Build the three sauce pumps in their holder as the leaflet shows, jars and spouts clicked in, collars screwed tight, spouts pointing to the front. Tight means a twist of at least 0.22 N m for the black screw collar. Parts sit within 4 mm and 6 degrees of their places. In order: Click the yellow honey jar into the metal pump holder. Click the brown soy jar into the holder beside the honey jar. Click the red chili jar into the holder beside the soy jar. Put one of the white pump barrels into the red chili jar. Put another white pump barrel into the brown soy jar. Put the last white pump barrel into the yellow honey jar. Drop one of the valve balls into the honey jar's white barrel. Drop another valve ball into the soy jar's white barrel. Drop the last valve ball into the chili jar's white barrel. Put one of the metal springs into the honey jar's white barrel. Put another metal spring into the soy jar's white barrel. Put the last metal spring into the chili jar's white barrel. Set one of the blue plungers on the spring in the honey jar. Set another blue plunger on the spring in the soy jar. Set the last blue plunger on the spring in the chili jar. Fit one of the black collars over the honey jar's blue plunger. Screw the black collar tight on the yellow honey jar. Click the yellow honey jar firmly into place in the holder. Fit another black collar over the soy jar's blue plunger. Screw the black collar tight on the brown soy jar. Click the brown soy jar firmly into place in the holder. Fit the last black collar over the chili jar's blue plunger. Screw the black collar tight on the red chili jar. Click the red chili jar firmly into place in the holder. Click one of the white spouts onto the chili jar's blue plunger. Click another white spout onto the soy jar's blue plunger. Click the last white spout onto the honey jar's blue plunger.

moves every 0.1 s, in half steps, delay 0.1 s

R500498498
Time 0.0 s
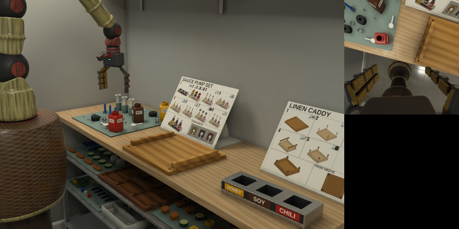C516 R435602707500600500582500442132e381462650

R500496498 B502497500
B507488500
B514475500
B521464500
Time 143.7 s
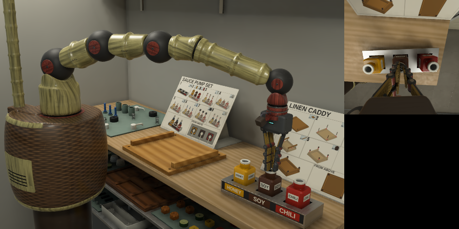C516 R583629555500600500567500426009e488537595

Re504530498
hold
hold
hold
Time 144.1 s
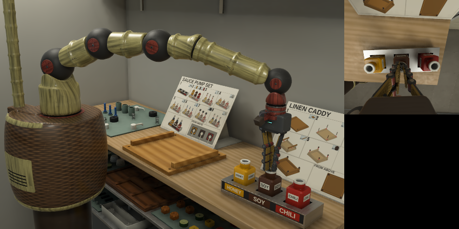C516 R583629555500600500567500426009e488536596

R496496500500500500517
hold
R494494502
hold
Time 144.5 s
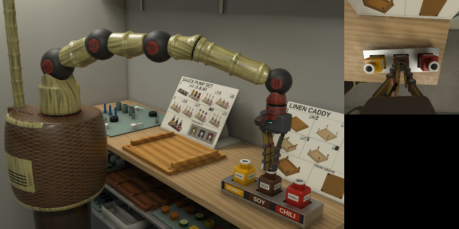C516 R583629555500600500567500426011e488537596

hold
hold
hold
hold
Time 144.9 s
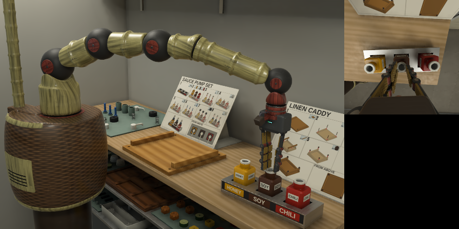C516 R583629555500600500567500426026e488536596

R494486502
R494460506
R486442523
R470450556
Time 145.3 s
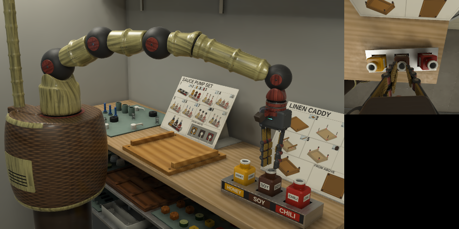C516 R582623557500600500567500426026e486530597

R456468587
R451482601
R451490603
R451496601
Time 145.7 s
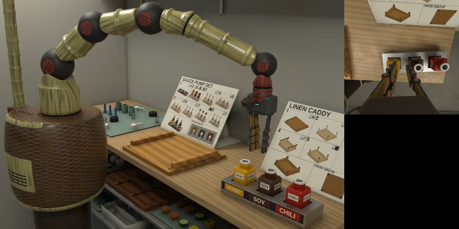C516 R573619577501600500567499426026e479510608

R451496601
R451494603
R450494605
R451494603
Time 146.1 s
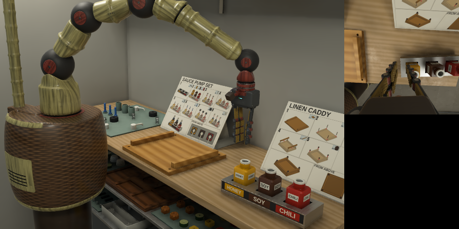C516 R563619599501600500567499426026e472498619

R451494603
R451494603
R451494603
R451494603
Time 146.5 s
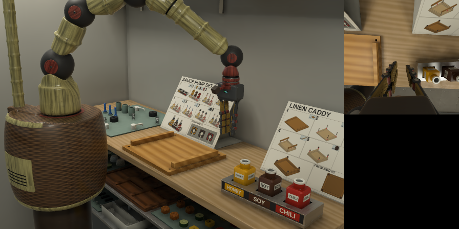C516 R553618621501600500567499426026e466491630

R451494603
R451494603
R451494603
R451494603
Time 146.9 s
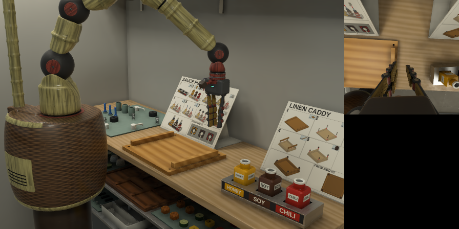C516 R543618643500600500567499426026e459485640

R451494603
R453494603
R453496603
R451496603
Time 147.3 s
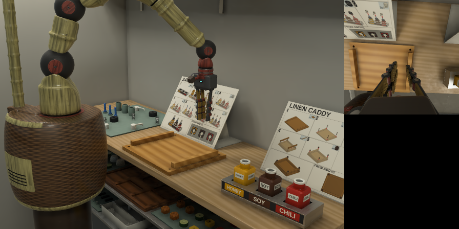C516 R534618665500600500567499426026e453482650

R451494603
R451494603
R453494603
R451494603
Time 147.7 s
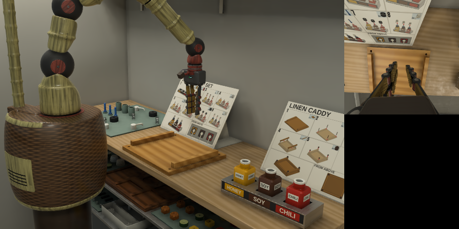C516 R524617687500600500567500426026e448480660

R453494603
R453494603
R453494603
R453494603
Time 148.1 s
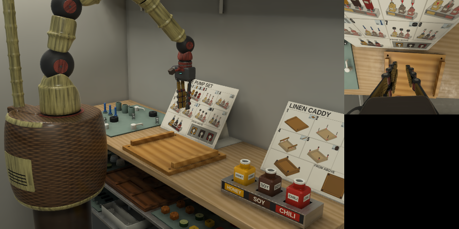C516 R514617709500600500567500426026e444480670

R452494605
R450496605
R451496603
R453494603
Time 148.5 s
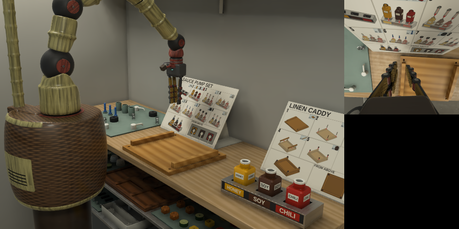C516 R504616732500600500567500426026e440481680

R453494603
R453496603
R453500601
R453504601
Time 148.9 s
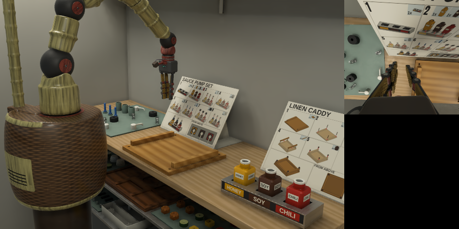C516 R494616754500600500567500426026e437485691

R453508601
R453514599
R455522599
R457528597
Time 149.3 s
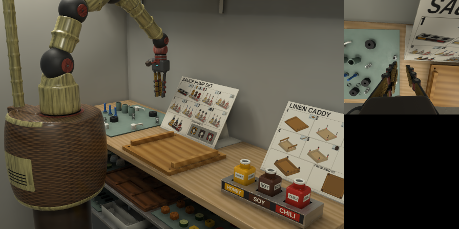C516 R484620776500600500567500426026e434492704

R457532595
R457534595502500500500
R457534595
R457534595
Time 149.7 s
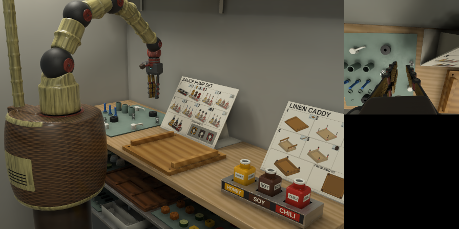C516 R474628797500600499567499426026e431504717

R457532595
R457532595
R457534593
R457534593
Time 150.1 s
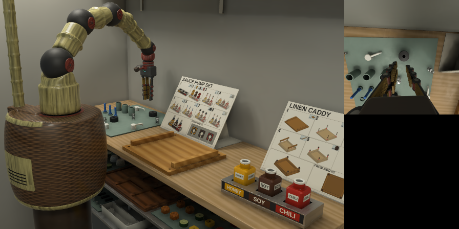C516 R465635818500600499567499426026e428520730

R461532589
R469524572
R478516549
R491504519
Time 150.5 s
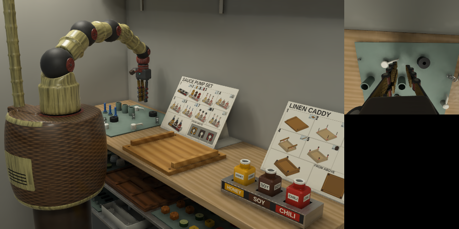C516 R458642834500600499567499426026e425537740

hold
R502494494
hold
hold
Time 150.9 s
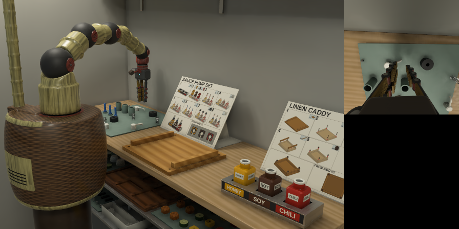C516 R458641835500600500567500426026e425538740

hold
hold
R500496494
R505496490
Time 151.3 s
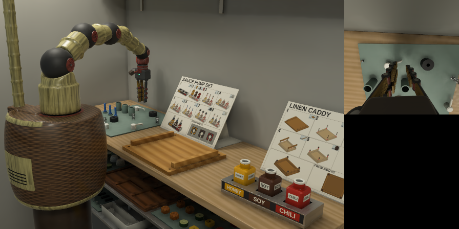C516 R458642835500600500567500426026e425538740

hold
hold
hold
B500501500
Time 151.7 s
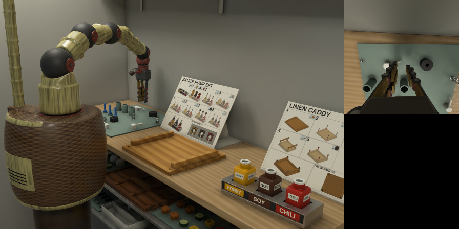C516 R458642834500600500567500426026e425537740

B503508500
B507521500
B511535500
B514546500
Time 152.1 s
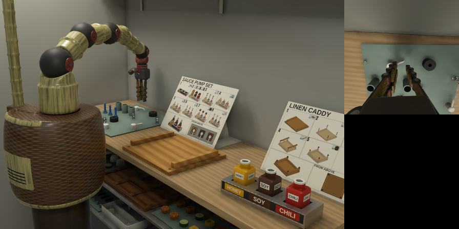C516 R454641840499600501567501426026e420538747

B517553500
B518556500
B517553500
B514545500
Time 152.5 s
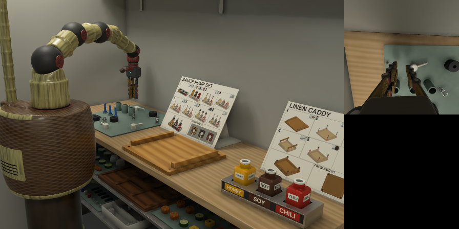C516 R438642861500600500567500426026e405538765

B511534500
B506520500
hold
hold
